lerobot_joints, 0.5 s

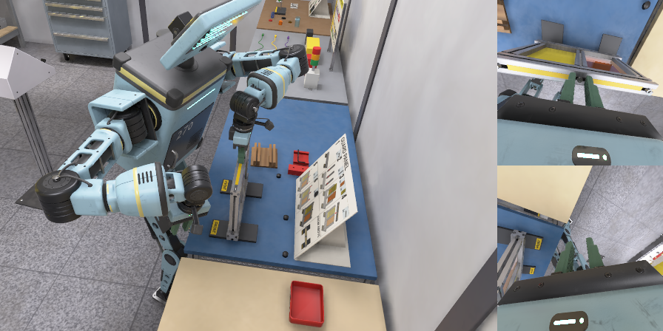R joints 119 79 -97 122 -74 104 74, 319 -384 229, -30 0 -95, -47 -87 14, 24. L joints 127 8 -96 112 105 -81 121, 326 -34 255, 1 0 -100, 32 -95 0, 18. Torso joints 465. Base. Camera 775 -950 1043, -33 71 -63, 88 46 6
{"right_j1.pos": 119.2, "right_j2.pos": 78.8, "right_j3.pos": -96.8, "right_j4.pos": 121.9, "right_j5.pos": -74.4, "right_j6.pos": 104.1, "right_j7.pos": 74.2, "right_grip.pos": 22, "left_j1.pos": 127.4, "left_j2.pos": 8.1, "left_j3.pos": -95.7, "left_j4.pos": 112.3, "left_j5.pos": 105.5, "left_j6.pos": -80.8, "left_j7.pos": 121.0, "left_grip.pos": 17, "t1.pos": 464.9, "forward.pos": 0.0, "left.pos": 0.0, "turn_left.pos": 0.0}

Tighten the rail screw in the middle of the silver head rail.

{"right_j1.pos": 119.1, "right_j2.pos": 78.7, "right_j3.pos": -96.9, "right_j4.pos": 121.8, "right_j5.pos": -74.4, "right_j6.pos": 104.0, "right_j7.pos": 74.2, "right_grip.pos": 22, "left_j1.pos": 131.2, "left_j2.pos": 7.8, "left_j3.pos": -99.4, "left_j4.pos": 112.3, "left_j5.pos": 108.5, "left_j6.pos": -76.3, "left_j7.pos": 162.7, "left_grip.pos": 17, "t1.pos": 465.5, "forward.pos": -0.1, "left.pos": 0.2, "turn_left.pos": 0.0}
